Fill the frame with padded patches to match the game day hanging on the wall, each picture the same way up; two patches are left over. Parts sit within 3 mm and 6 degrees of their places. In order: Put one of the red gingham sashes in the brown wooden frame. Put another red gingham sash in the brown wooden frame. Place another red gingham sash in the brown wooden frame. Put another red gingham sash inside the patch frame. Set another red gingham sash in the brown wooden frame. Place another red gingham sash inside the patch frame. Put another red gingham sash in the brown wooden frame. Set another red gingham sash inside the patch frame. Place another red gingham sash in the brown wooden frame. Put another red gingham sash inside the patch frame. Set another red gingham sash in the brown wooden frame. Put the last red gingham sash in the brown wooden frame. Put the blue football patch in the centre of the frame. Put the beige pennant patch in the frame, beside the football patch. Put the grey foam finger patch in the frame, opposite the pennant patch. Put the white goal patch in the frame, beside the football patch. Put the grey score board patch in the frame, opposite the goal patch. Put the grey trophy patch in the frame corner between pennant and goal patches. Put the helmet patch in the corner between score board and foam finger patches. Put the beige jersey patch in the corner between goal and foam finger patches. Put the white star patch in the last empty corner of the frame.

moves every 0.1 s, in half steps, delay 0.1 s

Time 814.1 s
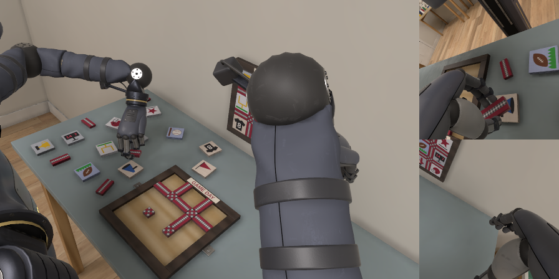C539 R538583332500600500578500563096t515488623i521606624m504606625r487607622l472604602e522578248 L454660431507600499521500598020t516472624i523436625m506436625r490459559l478459553e380606461

L562500379497540495500
L562502379497542495500
L562504379497542497500e624514464
L561508383499540498500e622512453
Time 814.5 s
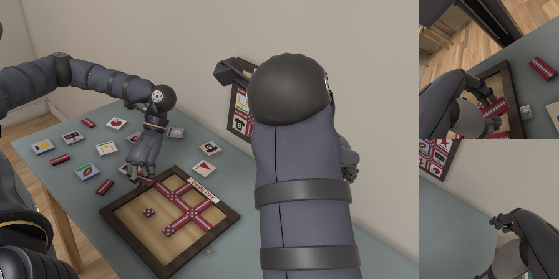C539 R538583332500600500578500563096t515488623i521606624m504606625r487607622l472604602e522578248 L467661405509599494550501587020t515472624i523436625m506436625r490459559l478459553e403610458

L553518398499534496500e607516447
L542528418499528498500e582520450
L527530447499518498500e552518463
L515528473499510498500e526516477
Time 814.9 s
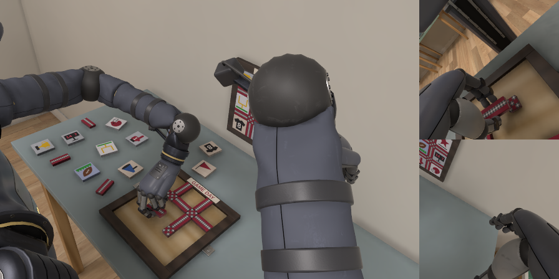C539 R538583332500600500578500563096t515488623i521606624m504606625r487607622l472604602e522578248 L478665385508599492569501572020t515472624i523436625m506436625r490459559l478459553e426613447

L504518491
L500506498
hold
hold
L500506500500502498500
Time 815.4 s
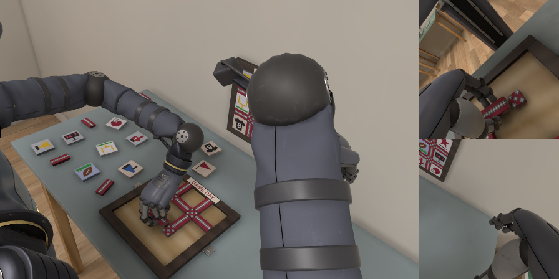C539 R538583332500600500578500563096t515488623i521606624m504606625r487607622l472604602e522578248 L479668382509599491571500570020t515472624i523436625m506436625r490459559l478459553e430615444

L498512500502504499500t500494499i500502500r499499500
L496510501
L497506503
L500506502507500506500
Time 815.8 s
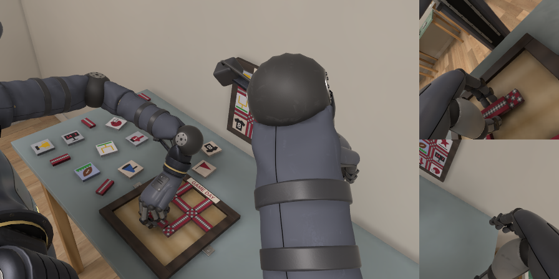C539 R538583332500600500578500563096t515488623i521606624m504606625r487607622l472604602e522578248 L478670383509599492572499569021t515471625i524435626m506436625r490458559l478459553e430616444

L502508499512500511500
L503506497513500513500
L503506497510500511500
L502502499507500506500
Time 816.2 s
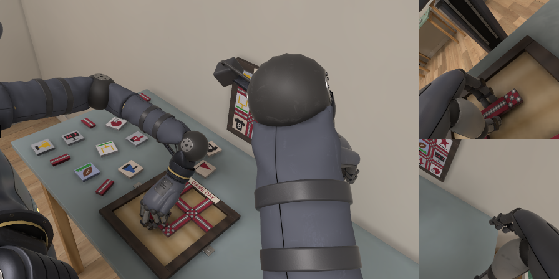C539 R538583332500600500578500563096t515488623i521606624m504606625r487607622l472604602e522578248 L478672382502600499572499569021t515472625i524436626m506436625r490458559l478459553e434615441

L500500500
hold
hold
L500500500498500500500t500495499m500502500
Lt500498500i500501500m500501500
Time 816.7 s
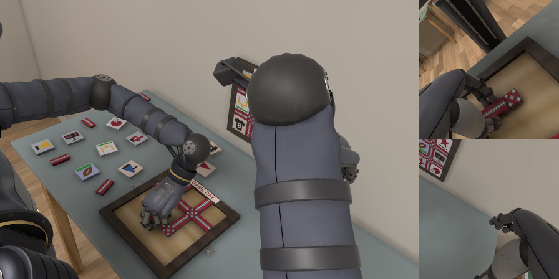C539 R538583332500600500578500563096t515488623i521606624m504606625r487607622l472604602e522578248 L479672382500600501572499569021t515472625i524436626m506436625r490458559l478459553e435615439

Lt500501500i500499500m500499500
L500498500t500502500i500498500m500498500
L500494500t500503500i500496500m500497500
L500486500t500504500i500495500m500496500
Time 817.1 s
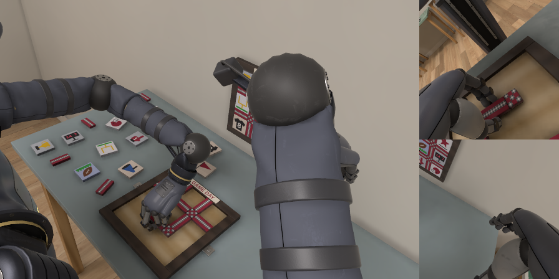C539 R538583332500600500578500563096t515488623i521606624m504606625r487607622l472604602e522578248 L479672382500600501572499569024t515473625i524434626m506434626r490458559l478459553e435615440

L498472501t500509500i500491500m500491500r500501503l500501502
L495460511500494500500r500502503l500501504e492474515
L486458540500480500500m500494500r500502504
L477462573500464500500r500501503l501501504
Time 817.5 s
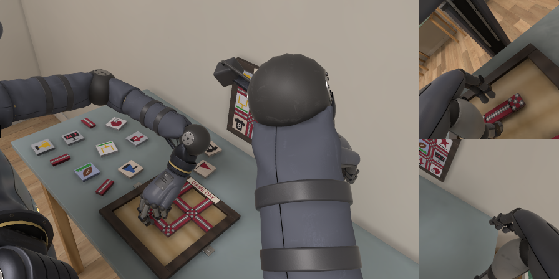C539 R538583332500600500578500563096t515488623i521606624m504606625r487607622l472604602e522578248 L478665384500600501570499571041t515481625i524425626m506426626r490460562l478460556e435612441

L468474599500450500500
L462486616500442500500r500500502l501500502e384486563
L459496622500438500500r500500502e378486553
L461498622500438500500e377488541
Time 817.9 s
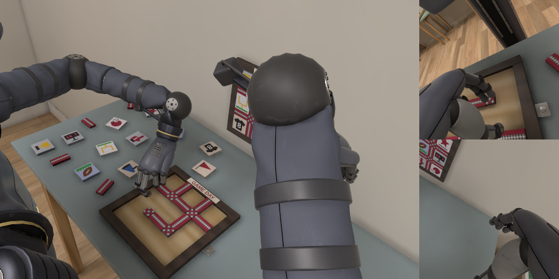C539 R538583332500600500578500563096t515488623i521606624m504606625r487607622l472604602e522578248 L471661406500600501539499592043t515482625i524424626m506425626r490460565l479461559e415608454

L461498622500438500500e382492528
L461500622500438502500t500499500e391490517
L461500622500438502500e401488509
L461500622500438500500e409488503
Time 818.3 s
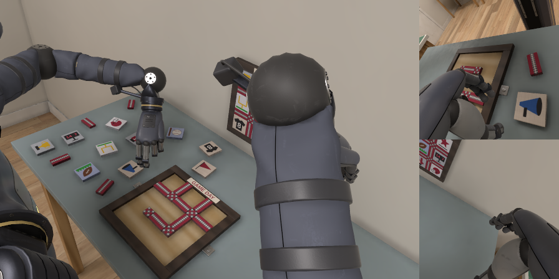C539 R538583332500600500578500563096t515488623i521606624m504606625r487607622l472604602e522578248 L464660429500600500499500600043t515482625i524424626m506425626r490460566l479461560e390606461

L461500622500438500500e416488499
L461500622502438500500
L461500622502440500500
L461500622500440500500
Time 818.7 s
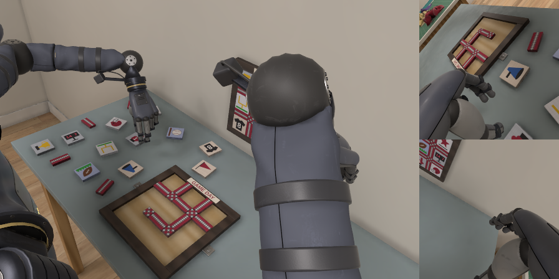C539 R538583332500600500578500563096t515488623i521606624m504606625r487607622l472604602e522578248 L455660459499600500449500586042t515482625i524424626m506425626r490460566l479461560e373604461

L461500622500438498500
L461500622502438499500e468490495
L461500622502438500500e477486494
L461500622502438500500
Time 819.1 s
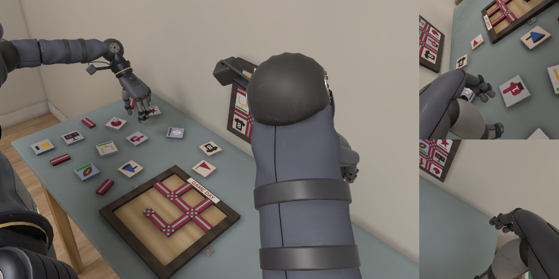C539 R538583332500600500578500563096t515488623i521606624m504606625r487607622l472604602e522578248 L447660485500600500416500555042t515482625i524424626m506425626r490460566l479461560e364603459

L461506622502438500500
L464508619502440500500
L469512606502446500500
L473518586502456500500
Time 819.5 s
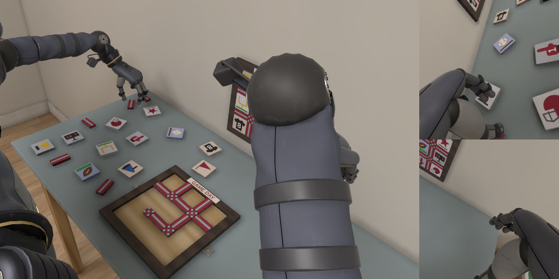C539 R538583332500600500578500563096t515488623i521606624m504606625r487607622l472604602e522578248 L438661511500600499401500512042t515482625i524424626m506425626r490460566l479461560e363602459

L482524557502470500500
L493524531502484500500
L499514512502494500500
L501504504
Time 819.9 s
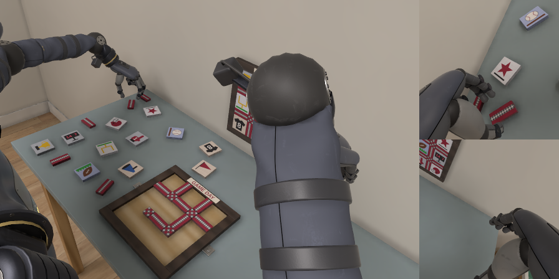C539 R538583332500600500578500563096t515488623i521606624m504606625r487607622l472604602e522578248 L435666522500600500400500493042t515482625i524424626m506425626r490460566l479461560e366605460

L500500498500500500500
L500500498
L500504498t500495500i500505500m500505500
L503518497t500494500i500506500m500506500
L504534493t500494500i500506500m500506500
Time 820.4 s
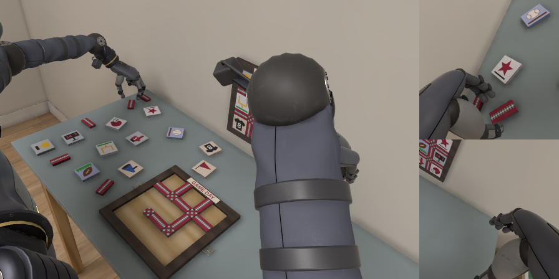C539 R538583332500600500578500563096t515488623i521606624m504606625r487607622l472604602e522578248 L435667522500600500400500492038t515480625i524427626m506427626r490460566l479461560e367605460

L501534494t500494500i500506500m500506500
L501526496t500495500i500506500m500506500
L500514498t500494500i500506500m500506500
L500508500t500494500i500506500m500506500
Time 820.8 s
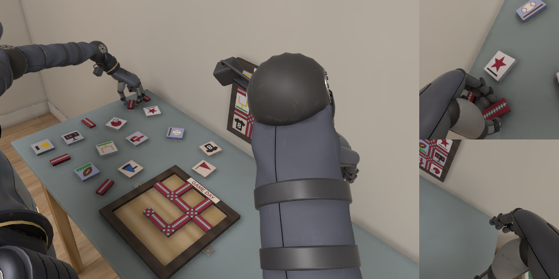C539 R538583332500600500578500563096t515488623i521606624m504606625r487607622l472604602e522578248 L435673521500600500400500492023t515473625i524434626m506434626r490460566l479461560e367607459

Lt500499500m500501500
Lt500495498i499503499m500502499l500500499
Lt501492497i499503498m500503498r500499497l500500497
Lr500500497
L498498500500502500500r500500497
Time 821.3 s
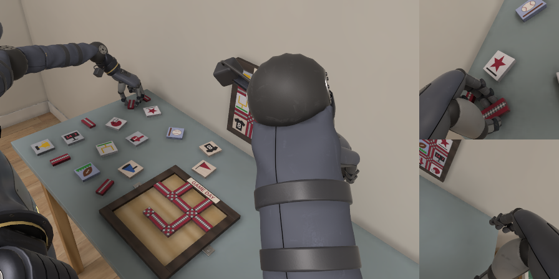C539 R538583332500600500578500563096t515488623i521606624m504606625r487607622l472604602e522578248 L435673521500600500400500492021t515472625i524437626m506436626r490460566l479461559e368608459

L498480500t500494499r500500497l501499498e496484501
L501460494
L511444470498506500500
L523442440498512500500r500499498l500499498
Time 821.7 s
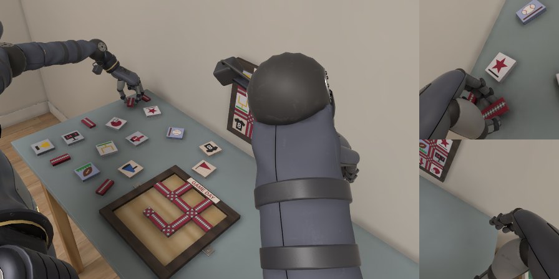C539 R538583332500600500578500563096t515488623i521606624m504606625r487607622l472604602e522578248 L435670521500600500400500493021t515472624i524436625m507436625r490460561l479460555e366605459

L531456411498518500500
L541478388496522499500
L544492377494524501500
L544498377496524501500e486494497
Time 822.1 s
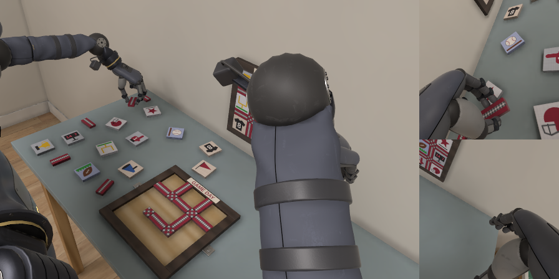C539 R538583332500600500578500563096t515488623i521606624m504606625r487607622l472604602e522578248 L441661503500600499400500505021t515472625i524436625m507436625r490459559l479459554e358601458

L546498377496524501500e494492499
L544498375494524501500e502498500
L544500375494524501500e513500505
L544500377496524501500
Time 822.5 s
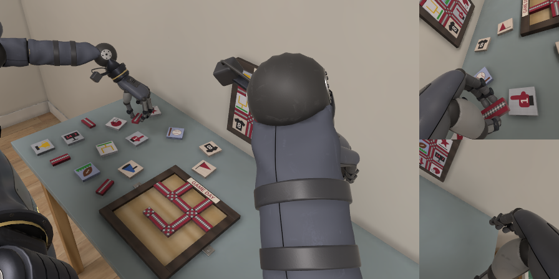C539 R538583332500600500578500563096t515488623i521606624m504606625r487607622l472604602e522578248 L451660476499600496403500523021t515472625i524436625m507436625r490459559l479459554e356600457

L546498377496524501500
L546498377496524501500
L544502377496524501500
L544500377496526501500
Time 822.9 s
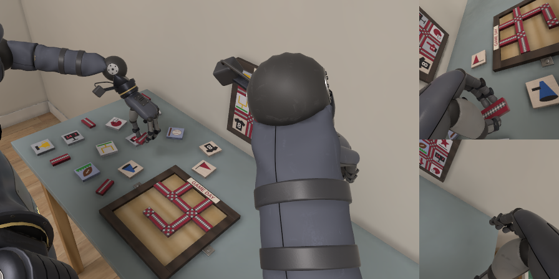C539 R538583332500600500578500563096t515488623i521606624m504606625r487607622l472604602e522578248 L460660450497600493408499540021t515472625i524436625m507436625r490459559l479459554e362601459

L546500377496526501500e571508511
L546502377496524501500e578508508
L544506375496524501500e587510504
L543510379495524503500e597514498
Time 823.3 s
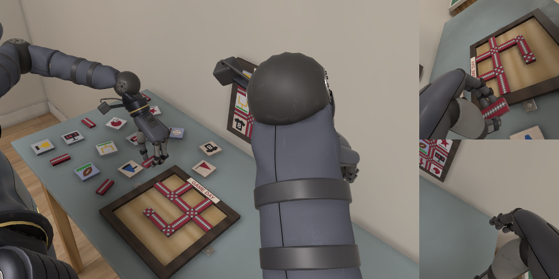C539 R538583332500600500578500563096t515488623i521606624m504606625r487607622l472604602e522578248 L468660426494600492416500555021t515472625i524436625m507436625r490459559l479459554e377603461

L539516396498520501500
L531524415498516501500
L518528443498510500500
L509528471498506500500
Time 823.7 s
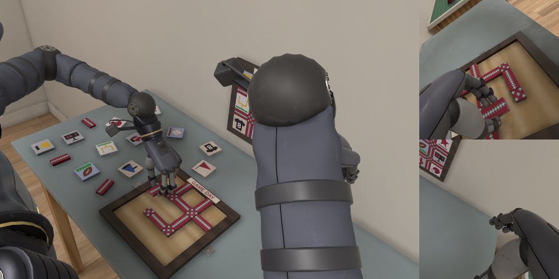C539 R538583332500600500578500563096t515488623i521606624m504606625r487607622l472604602e522578248 L477664400491599491427499568021t515472625i524436625m507436625r490459559l479459554e396607460

L502518490
L500506498
hold
hold
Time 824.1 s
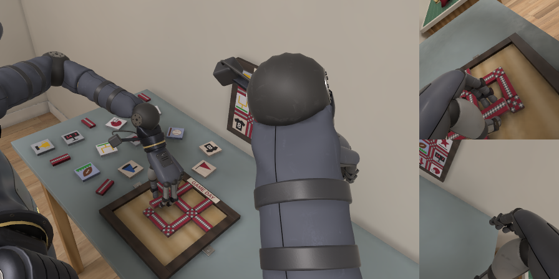C539 R538583332500600500578500563096t515488623i521606624m504606625r487607622l472604602e522578248 L478668396491599490429500570021t515472625i524436625m507436625r490459559l479459554e399610459

L500506500
L500514500502500499500
L501512502
L503504503502500499500
L501504502506500493500
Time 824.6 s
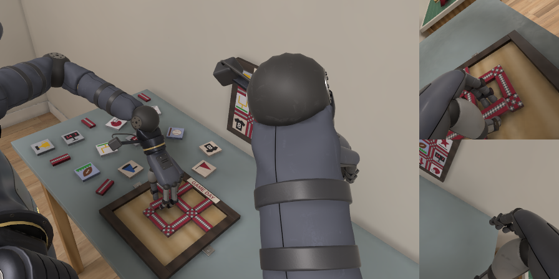C539 R538583332500600500578500563096t515488623i521606624m504606625r487607622l472604602e522578248 L478670396491599491429500570021t515472625i524436625m507436625r490459559l479459554e399611459

L497506497511500488500
L495508497513498489500
L497506497511500490500
L498504500508500494500
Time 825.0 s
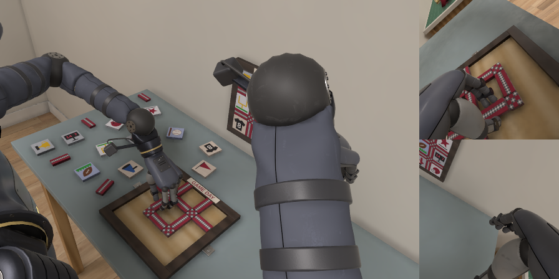C539 R538583332500600500578500563096t515488623i521606624m504606625r487607622l472604602e522578248 L479671397497600497429500570021t515472625i524436625m507436625r490459559l479459554e398610459

hold
hold
hold
Lt501497499i500501500m500502499
Lt500499500i500501500m500501500
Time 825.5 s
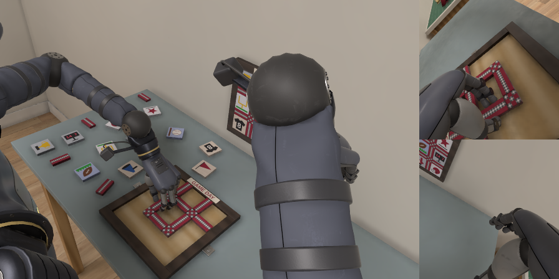C539 R538583332500600500578500563096t515488623i521606624m504606625r487607622l472604602e522578248 L478672397500600501428500570021t515472625i524436625m507436625r490459559l479459554e398610459

Lt500502500i500498500m500498500
L500498500t500503500i500497500m500497500
L500494500t500504500i500496500m500496500
L500486500t500507500i500492500m500492500r500500502l500501501e501486502
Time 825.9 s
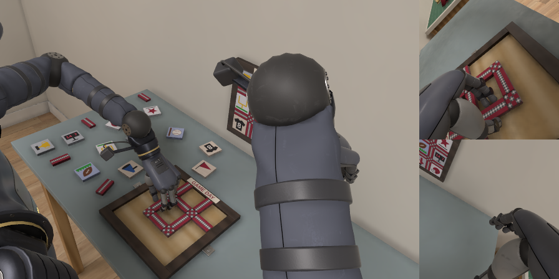C539 R538583332500600500578500563096t515488623i521606624m504606625r487607622l472604602e522578248 L478672397500600501428500570024t515474625i524435625m507435625r490459559l479459554e398610459

L500472502t500507500i500491500m500491500l500502503
L497460512500496500500
L487456544500484500500r500500502l501501503
L479462581500472500500r500500502l501501502
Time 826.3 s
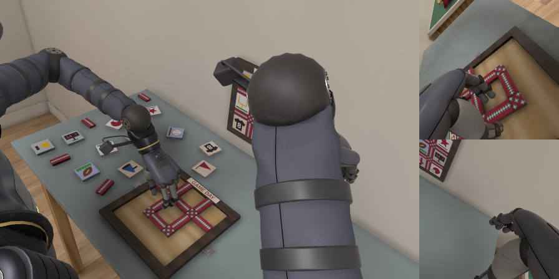C539 R538583332500600500578500563096t515488623i521606624m504606625r487607622l472604602e522578248 L478666398500600501428500569041t515481625i524425625m507426625r490459561l478461556e397607460

L471476612498464500500r500500502l501500502
L468488628498460501500r500500502l500500502
L466496636500456502500r500500502e410482497
L468500634502456500500r500500502e421480494
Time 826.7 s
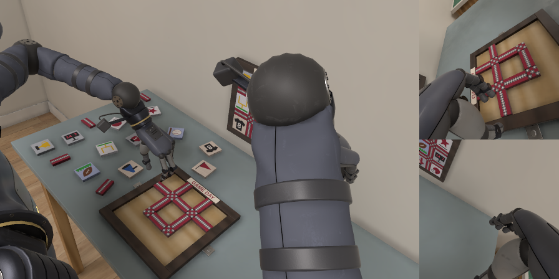C539 R538583332500600500578500563096t515488623i521606624m504606625r487607622l472604602e522578248 L473660419500600500413500549043t515482625i524424625m507425625r490459564l479461558e379603461

L468500634502456500500
L468500636500456500500
L468500636500456500500
L466500634500456500500
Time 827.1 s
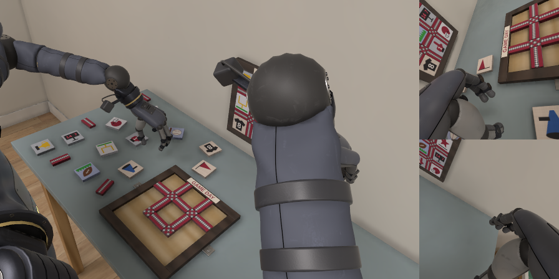C539 R538583332500600500578500563096t515488623i521606624m504606625r487607622l472604602e522578248 L467660445500600500403500522043t515482625i524424625m507425625r490459566l479461559e364600460

L466500634502456500500
L468500634502456500500
L468498634502456500500e494494499
L466500636500454500500e502494500
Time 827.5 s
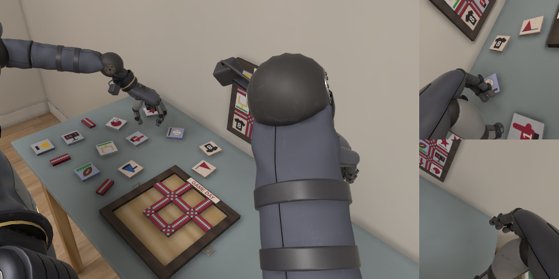C539 R538583332500600500578500563096t515488623i521606624m504606625r487607622l472604602e522578248 L459660477500600500401500486043t515482625i524424625m507425625r490459566l479461559e359600458

L468500636500454500500e515494506
L468502634502456500500
L470502635502456500500
L469504630502458500500
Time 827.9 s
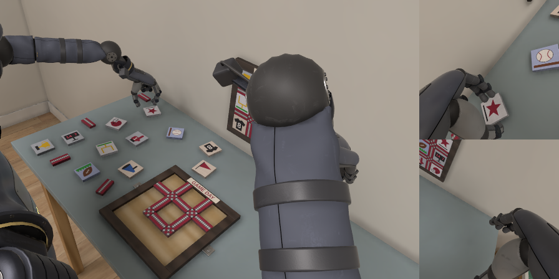C539 R538583332500600500578500563096t515488623i521606624m504606625r487607622l472604602e522578248 L452660506500600499411500454043t515482625i524424625m507425625r490459566l479461559e361599459

L473512615502462500500
L477518595502468500500
L487524565502478500500
L494524535502488500500
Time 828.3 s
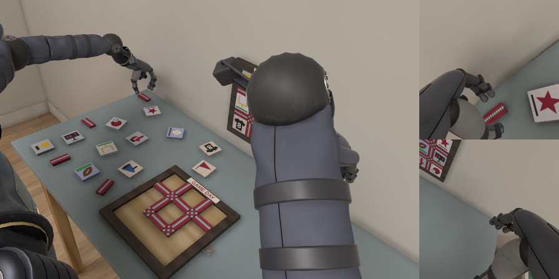C539 R538583332500600500578500563096t515488623i521606624m504606625r487607622l472604602e522578248 L447662529500600499426500433043t515482625i524424625m507425625r490459566l479461559e371602461

L501516515
L501506504502498500500
hold
hold
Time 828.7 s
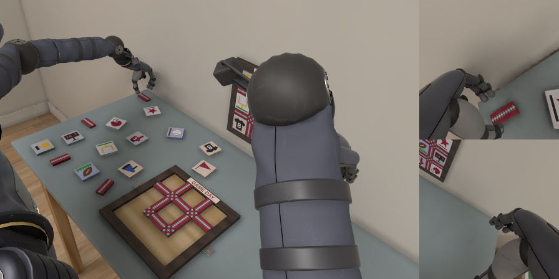C539 R538583332500600500578500563096t515488623i521606624m504606625r487607622l472604602e522578248 L445666536500600500432500427043t515482625i524424625m507425625r490459566l479461559e376604461

hold
hold
L501516496t500494500i500505500m500505500
L501534494500498500500
